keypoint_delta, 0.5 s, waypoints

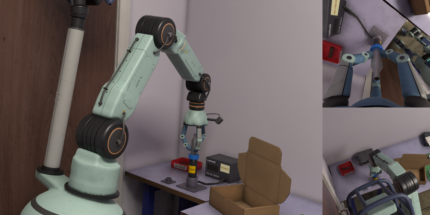R 154 472 1838, 1 100 0, -70 1 -71, 17, tips 0 -17 146, 16 8 146, -14 8 147. Base. Camera 633, 1 17 98, 100 -6 0

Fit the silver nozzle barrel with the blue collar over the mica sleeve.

R500501500509499509491500491t500491500i507504500m492505500 B500500500
